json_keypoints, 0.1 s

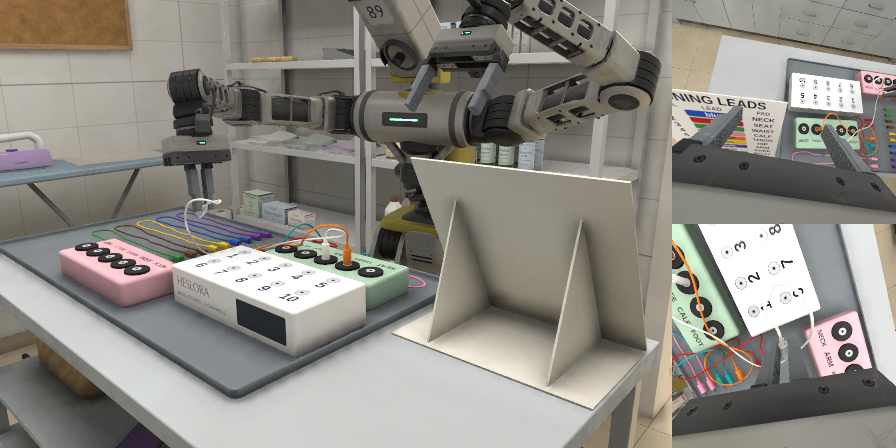R 616 -128 160, 12 20 -97, 95 -30 5, 12. L 503 283 340, 60 -16 -79, -26 -97 0, 110. Base. Camera 1294 659 388, -78 -57 -26, -58 81 -2
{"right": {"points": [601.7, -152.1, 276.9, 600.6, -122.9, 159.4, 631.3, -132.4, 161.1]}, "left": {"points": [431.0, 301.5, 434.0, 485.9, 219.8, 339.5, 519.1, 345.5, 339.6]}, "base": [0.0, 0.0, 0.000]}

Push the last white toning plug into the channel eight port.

{"right": {"points": [604.7, -134.8, 289.9, 622.0, -84.0, 182.0, 640.2, -92.1, 183.0]}, "left": {"points": [431.3, 301.6, 433.8, 486.2, 219.9, 339.3, 519.4, 345.6, 339.4]}}
